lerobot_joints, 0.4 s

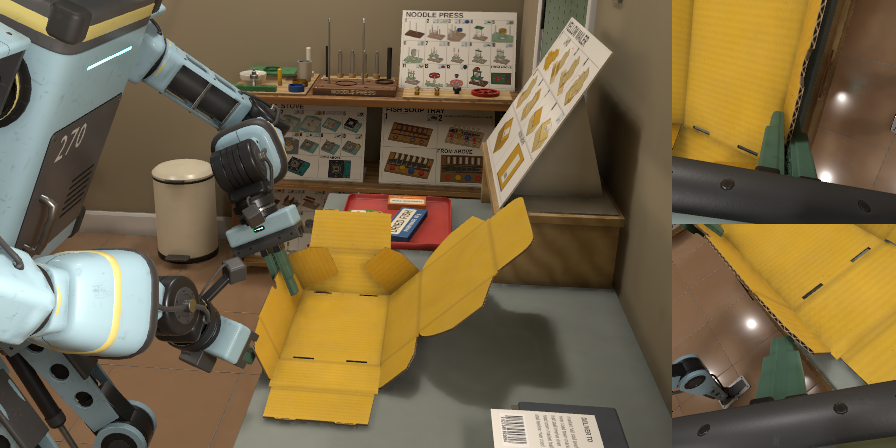R joints 86 67 -106 126 42 -17 17, 376 -164 33, 32 67 -67, 89 -46 -4, 0. L joints 72 30 -82 123 29 -85 -5, 400 44 35, 40 -19 -90, -92 0 -40, 2. Torso joints 428. Base. Camera 608 -1147 610, -10 93 -36, 99 11 1
{"right_j1.pos": 86.0, "right_j2.pos": 67.2, "right_j3.pos": -106.1, "right_j4.pos": 126.0, "right_j5.pos": 41.8, "right_j6.pos": -17.0, "right_j7.pos": 17.1, "right_grip.pos": 0, "left_j1.pos": 72.2, "left_j2.pos": 29.6, "left_j3.pos": -82.1, "left_j4.pos": 123.1, "left_j5.pos": 28.8, "left_j6.pos": -85.0, "left_j7.pos": -4.5, "left_grip.pos": 2, "t1.pos": 427.8, "forward.pos": 0.0, "left.pos": 0.0, "turn_left.pos": 0.0}

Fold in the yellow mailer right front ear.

{"right_j1.pos": 100.9, "right_j2.pos": 62.2, "right_j3.pos": -117.1, "right_j4.pos": 119.3, "right_j5.pos": 64.3, "right_j6.pos": -13.6, "right_j7.pos": 17.0, "right_grip.pos": 0, "left_j1.pos": 72.3, "left_j2.pos": 29.6, "left_j3.pos": -82.0, "left_j4.pos": 123.1, "left_j5.pos": 29.2, "left_j6.pos": -84.9, "left_j7.pos": -4.7, "left_grip.pos": 0, "t1.pos": 427.1, "forward.pos": -0.1, "left.pos": 0.0, "turn_left.pos": 0.0}
